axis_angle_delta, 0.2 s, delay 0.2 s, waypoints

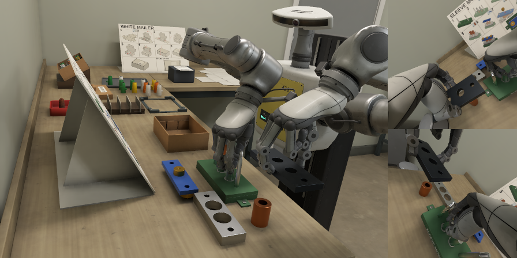R 502 323 57, 0 -4 -100, 90 44 -2, 8, tips 16 37 134, 26 63 135, 6 59 135, -11 47 60. L 497 484 139, 2 0 -100, -100 6 -2, 49, tips 13 -17 134, 26 -82 135, 9 -82 135, -11 -47 60. Base. Camera 882 892 388, -41 -84 -35, -91 41 8

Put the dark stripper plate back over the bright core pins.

right position: 0.1 0.0 0.4; rotation: 0.91 -0.40 -0.07 0.3; gripper: 1.1; thumb: 0.0 -0.1 0.0; index: 0.0 0.1 0.0; middle: 0.0 0.2 -0.1; ring: 0.0 0.0 0.0
left position: 0.0 -0.1 0.2; gripper: 3.4; thumb: 0.1 -4.7 -1.6; index: -0.3 2.3 -0.5; middle: -0.2 2.4 -0.9; ring: 0.0 0.0 0.0
base: 0.0 0.0 0.0
